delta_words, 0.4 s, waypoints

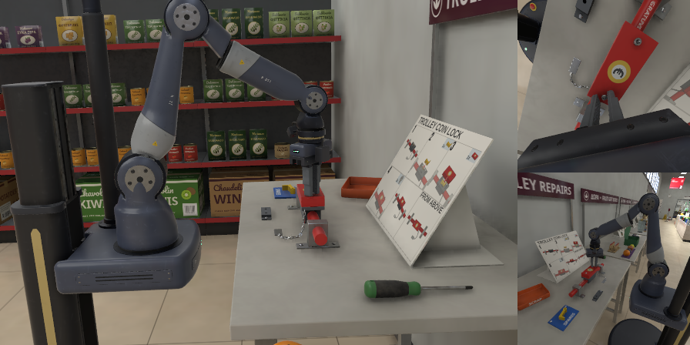R 120 322 1155, 0 100 0, 70 0 71, 17. Base. Camera 432, -1 23 97, 100 4 0

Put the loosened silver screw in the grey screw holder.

R right 0 cw 55 B500500500
